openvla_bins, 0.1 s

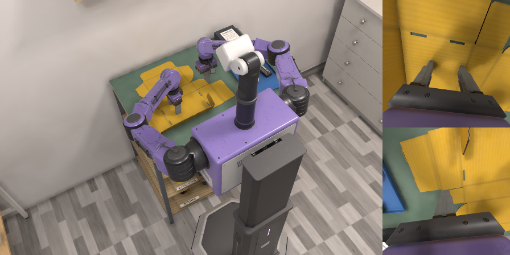R 77 -247 1919, 6 59 81, -86 44 -26, 0. L -81 -101 1887, 6 58 81, -50 -68 53, 60. Base. Camera 1475, -6 -59 -81

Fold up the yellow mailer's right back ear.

130 129 139 128 128 128 0 128 128 128 128 128 128 168 128 128 128
